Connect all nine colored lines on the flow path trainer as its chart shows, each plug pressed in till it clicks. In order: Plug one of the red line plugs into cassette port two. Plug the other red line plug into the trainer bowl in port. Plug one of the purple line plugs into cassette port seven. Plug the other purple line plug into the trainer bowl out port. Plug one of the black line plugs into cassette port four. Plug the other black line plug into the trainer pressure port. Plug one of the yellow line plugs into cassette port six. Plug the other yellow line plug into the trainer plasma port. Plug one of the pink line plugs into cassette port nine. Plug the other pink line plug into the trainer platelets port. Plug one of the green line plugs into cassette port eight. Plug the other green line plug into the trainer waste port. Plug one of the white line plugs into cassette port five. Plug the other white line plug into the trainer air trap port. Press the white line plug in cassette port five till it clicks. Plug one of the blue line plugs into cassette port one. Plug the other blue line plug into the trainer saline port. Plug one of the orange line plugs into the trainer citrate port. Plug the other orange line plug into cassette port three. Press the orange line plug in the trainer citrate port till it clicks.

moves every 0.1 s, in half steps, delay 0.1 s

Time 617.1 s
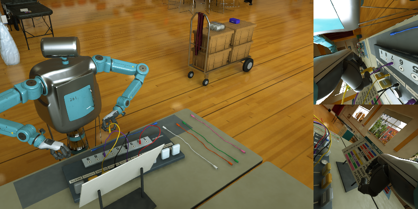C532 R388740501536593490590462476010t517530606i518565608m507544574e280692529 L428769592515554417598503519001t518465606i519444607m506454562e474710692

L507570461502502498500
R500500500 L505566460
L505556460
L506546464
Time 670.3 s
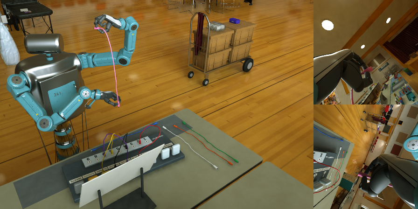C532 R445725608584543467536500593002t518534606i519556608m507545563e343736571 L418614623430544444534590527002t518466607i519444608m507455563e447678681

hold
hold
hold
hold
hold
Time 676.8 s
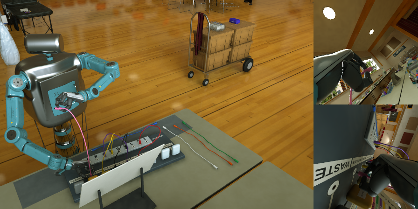C532 R409798529572554458550500586001t518534606i519555608m507545563e303745554 L379689534453544423523590538002t518466606i519444607m507455562e431687646

R498506500 L500504500
R496504500 L500504500
R496504500 L500504500
R496506498 L500504500
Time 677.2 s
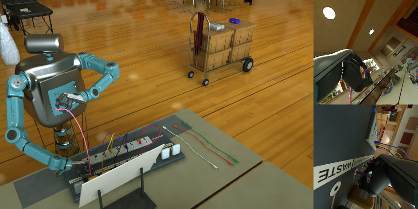C532 R409799529572554458550500586001t518534606i519555608m507545563e303746555 L379690534453544423523590538002t518466606i519444607m507455562e431687646

R496506498
R496506498502500502500 L500502500
hold
R496504498 L500502500
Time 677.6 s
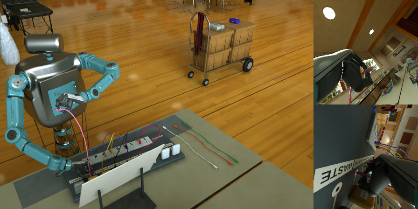C532 R409799529572554458550500586001t518534606i519556608m507545563e303746555 L379690534453544423523590538002t518466606i519444607m507455562e431688647

hold
hold
hold
hold
hold
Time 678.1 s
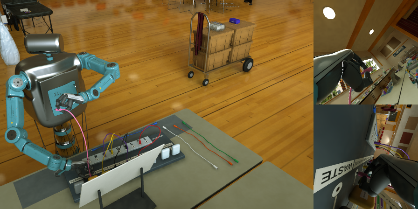C532 R409799529572555458550499586001t518534606i519556609m507545563e303746555 L379690535453544423523590538002t518466606i519444607m507455562e431688647

R496508498t501518489i504481486
R494510496t502519488i505480485
R492514497500500502500t502520488
R492516495
R490518495
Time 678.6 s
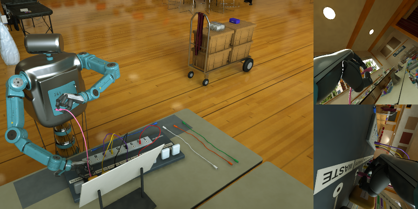C532 R408799529572555458550499586001t517535606i518556608m507545563e303746555 L379690535453544423523590538002t518466606i519444607m507455562e431688647

R490516495
R490516495
hold
R490520495
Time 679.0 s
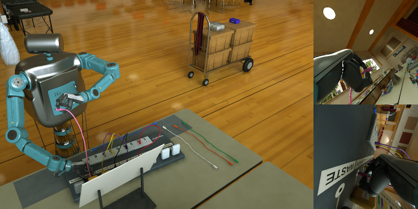C532 R408800529573555459550499586000t517535606i518556609m507545563e303746556 L379690535453544423523590538002t518466606i519444607m507455562e431688647

R492522495 Lt499494497m500500501
R492522495
R492520495
hold
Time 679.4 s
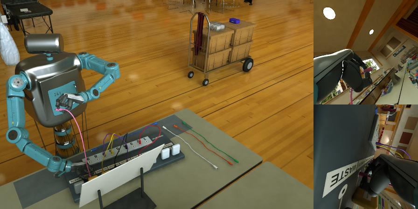C532 R408801529572555459550499586000t517535606i518557609m507545563e304747556 L379690535453544423523590538002t517466606i519444607m507455562e431688647

hold
hold
hold
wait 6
R494508496
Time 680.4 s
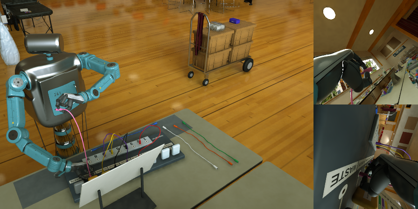C532 R408801529572555459550499586000t517535606i518557609m507545563e304747556 L379690535453544423523590537002t517466606i519444607m507455563e431688647

R496500498t502514492i504483488
R498498498t500505498i501494497
Rt500499500i500501500
Ri500501500
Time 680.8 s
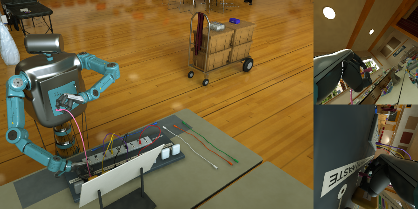C532 R408801529572556458550499586001t517535606i518557609m507545563e303747556 L379690534453544423523590538002t517466606i519444607m507455563e431688647

Rt500498500i500501500
Rt500497500i500501499
Rt499494500i499506499m500500502
Rt500496500i499507499m500499506
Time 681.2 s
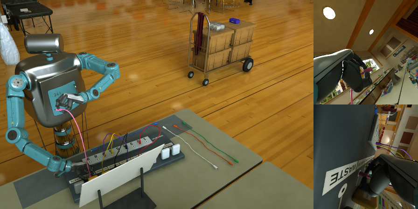C532 R408801529572556458550500586006t517532606i518560609m507545563e303746556 L379690534453544423523590538002t517466606i519444607m507455563e431688647

Rt501499500i500505499m500498507
Ri500500499m500499507
R500500502m499500505
R494498504m499501504
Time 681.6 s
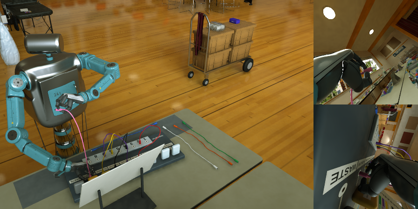C532 R408801529572556458550500586010t517529606i518565608m507543571e303746556 L379690534453544423523590538002t517466606i519444607m507455563e431688647

R486496507
R475488514
R463478521
R452466527e426476477
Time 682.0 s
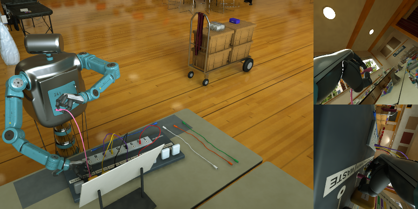C532 R405800530572556458550500586010t517530606i518565608m506544574e299746555 L379690534453544423523590538002t517466606i519444607m507455563e431688647

R444452534
R446434534
R452420531
R460408527
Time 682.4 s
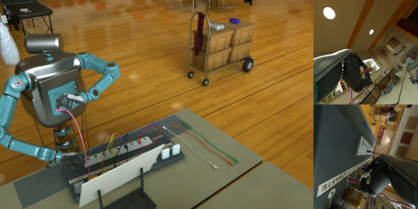C532 R394790537571556458551500586010t517530606i518565608m506544574e283739549 L379690534453544423523590538002t517466606i519444607m507455563e431688647

R465404522 Lt501494498i501506497
R475418518
R485444513
R494472506
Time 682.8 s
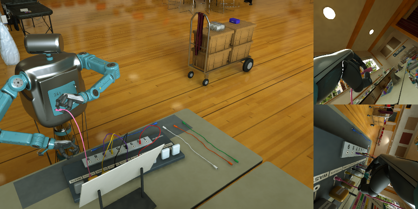C532 R386770542572556458551500586010t517530606i518565608m506544574e272726543 L379690535453544423523590538002t517466607i519444607m507455563e431688647

R498490502
hold
hold
hold
hold
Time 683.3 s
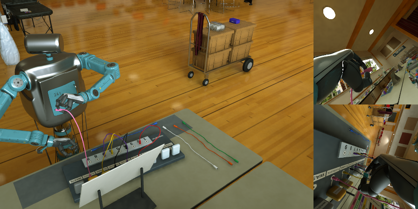C532 R385767542572556458551500586010t517530606i518565608m506544574e271724543 L379690534453544423523590538002t517466607i519444607m507455563e431688647

hold
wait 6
Lt501493497
hold
R500492500 L504504506
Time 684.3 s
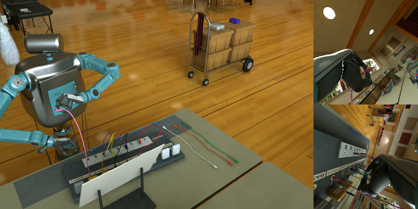C532 R385768542572556458550500586010t517530606i518565608m506544574e271724543 L379690534453544423523590538002t517466607i519444607m507455563e431688647

R500480500 L511510513
R502462500502502500500 L522524529
R502446500506506500500 L535538544
R502436500514512501500 L546548559
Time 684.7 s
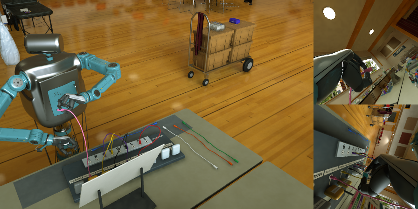C532 R385765542572556458551500586010t517530606i518565608m506544574e270722542 L381692536453544423523590538002t517466607i519444607m507455563e433690650

R502436500520520501500 L553556571t501493496
R502438500524524500500 L555560574t501492496i501507496
R502444500528526500500 L557562574t502490495i502508495
R498452496530526500500 L557564574t502489495i502510495
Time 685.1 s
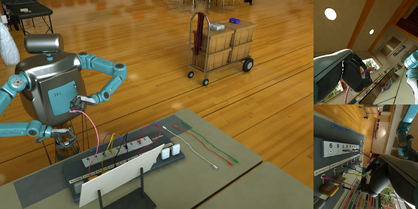C532 R386750542566562457561489578010t517530606i518565608m506544574e269719541 L392704551454544423523590537002t517466606i519444607m507455563e442697663

R491460491530526500500 L557562574t501488494i502511494e525504568
R483470483530528500500 L553558569t502487493i502512493
R474482476528528500500 L546550561t502486492i503513492
R468490470528528500500 L533540546
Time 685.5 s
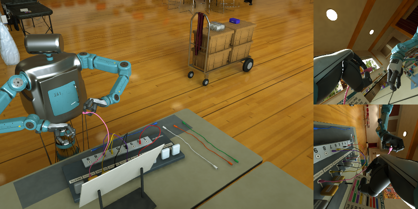C532 R383742540557571459575474560010t517530606i518565608m506544574e267717541 L404717567454544423523590537001t517465606i519444608m507455563e447699678

R465494464528526500500 L522526529
R463496462530526500500 L511512513t502487493
R463498462530528502500 Lt501491496i502509495m500500499
R463498464528528502500 Lt500494498i501506497
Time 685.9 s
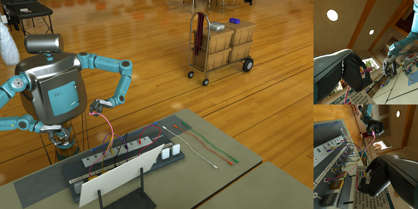C532 R376741533549579465585464538010t517530606i518565608m506544574e261712542 L409723574453544423523590537001t518465606i519444608m507455563e448700684

R463496462528526500500
R463496462528526500500 Lt501494497
R463498462528528502500 L500500500
R463498462528528502500
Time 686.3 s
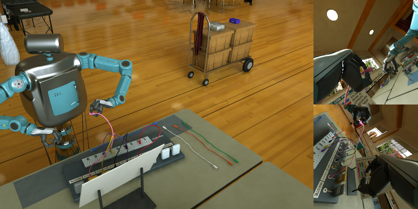C532 R368740526543586473590459512010t517530606i518565608m506544574e255704543 L409723574453544423523590538002t517466607i519444608m507455562e448700684

R463498462528526500500
R466496466526524500500
R468498470524522500500
R476498478518518501500
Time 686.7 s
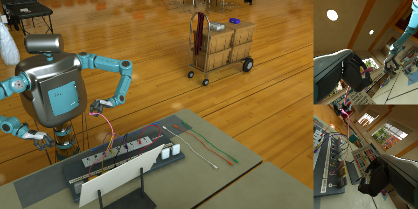C532 R361740519538591483591460489010t517530606i518565608m506544574e251695545 L409723574453544423523590538002t518466607i519444608m507455562e448700684

R485500483512512501500
R491500493
hold
R500500500
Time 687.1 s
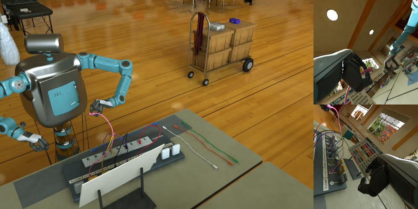C532 R357740515536593490589462474010t517530606i518565608m506544574e250691545 L409723574453544423523590538002t518466607i519444608m507455562e448700684

hold
hold
B498497499
B495491499
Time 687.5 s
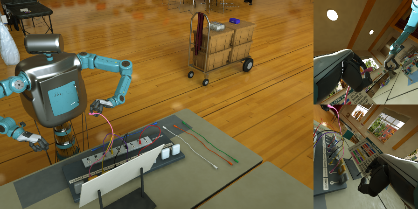C532 R357740515536593490589462474010t517530606i518565608m506544574e250691545 L409723574453544423523590538002t518466607i519444608m507455562e448700684

B494489498
B496493499
hold
hold
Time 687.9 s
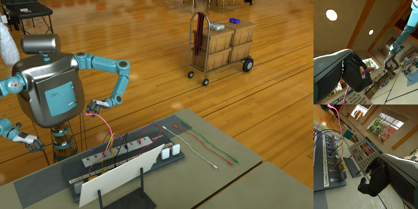C532 R351740513536593489589462474010t517530606i518565608m506544574e245691544 L404723572453544424523590538002t518466607i519444608m507455562e445700682

hold
hold
hold
hold
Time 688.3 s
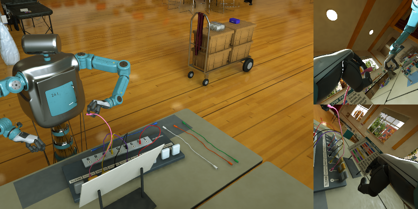C532 R352740514536593489589462474010t517530606i518565608m506544574e246691544 L405723572453544424523590538002t518466607i519444608m507455562e445700683

L502500502
hold
hold
hold
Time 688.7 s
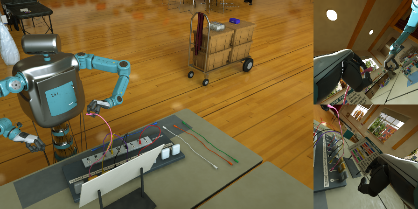C532 R352740514536593489589462474010t517530606i518565608m506544574e246691544 L405723573453544424523590538002t518466607i519444608m507455562e445700683

L498510500
L492522501500500498500
L486534501501500492500
L484542503501498484500
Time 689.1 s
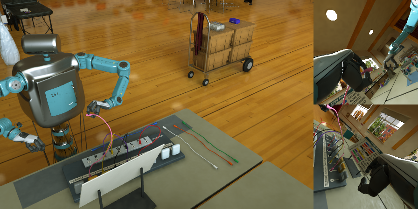C532 R352740514536593489589462474010t517530606i518565608m506544574e246691544 L404725573453544423524590537002t518466607i519444608m507455562e444701682

L482544503500498474500
L482542503502496466500
L482540501503496462500
L484538503503496462500
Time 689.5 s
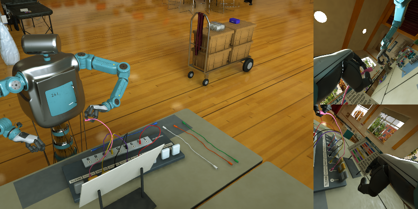C532 R352740514536593489589462474010t517530606i518565608m506544574e246691544 L401734573463552423538584539002t518466607i519444608m507455562e444704683

L484536503501496460500
L484536503501496460500
L484536501501496460500
L482536501501496460500
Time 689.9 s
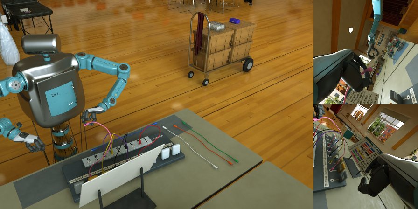C532 R352740514536593489589462474010t517530606i518565608m506544574e246691544 L399741573480561423557571541002t518466607i519444608m507455562e444706684

L482538501503496460500
L482538503503498462500
L482538501501498462500
L482538501501496460500
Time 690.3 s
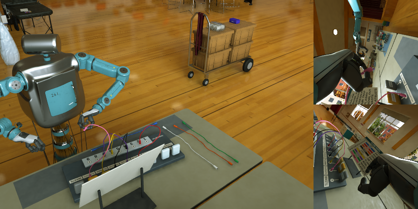C532 R352740514536593489589462474010t517530606i518565608m506544574e246691544 L396751574503565424575548544002t518466607i519444608m507455562e442713684

L482540501501496460500
L484540503501496460500
L482540501501496462500
L486540499502494464500
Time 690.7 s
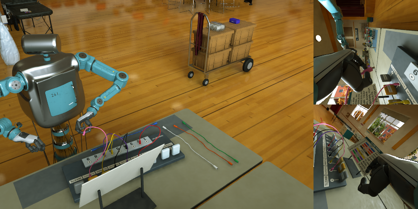C532 R352740514536593489589462474010t517530606i518565608m506544574e246691544 L393758574521563425584527546002t518466607i519444608m507455562e438722682

L490546495502496468500
L497556488502498474500
L506566478501498484500
L514572469501498492500
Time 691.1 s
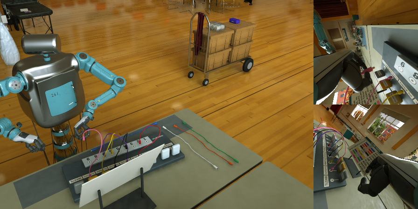C532 R352740514536593489589462474010t517530606i518565608m506544574e246691544 L391769573539556427587503549002t518466607i519444608m507455562e433730678

L518572465t500493497i501507496m500500501
L520568465t501491496i502508495
L520556465t501490495i502510494
L518546467t501488494i502511493
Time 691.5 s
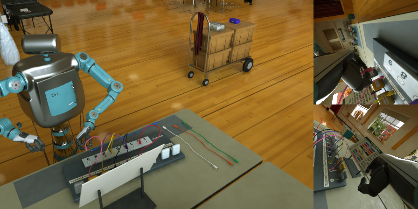C532 R352740514536593489589462474010t517530606i518565608m506544574e246691544 L395782567542555427587499550002t517466607i519444608m507455562e427736673

L516534471t501487493i502512492
L512526477t501488494i501511493
L509516485t502490495i498509494
L505510492t503494498i498506497m500500499
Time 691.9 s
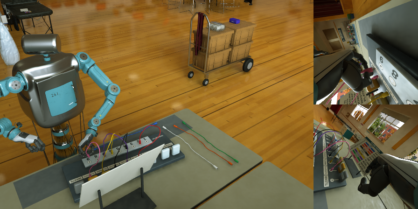C532 R352740514536593489589462474010t517530606i518565608m506544574e246691544 L398791560542555427587500550001t516465606i522445607m507455563e424738668

Li499506497
Lt502494497
hold
hold
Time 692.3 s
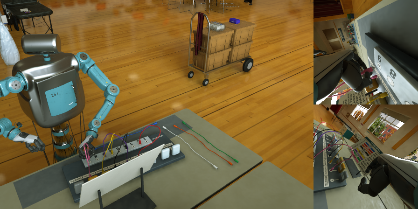C532 R352740514536593489589462474010t517530606i518565608m506544574e246691544 L399793558542555427587500550002t517466607i519444608m507455562e423738667

hold
hold
hold
hold
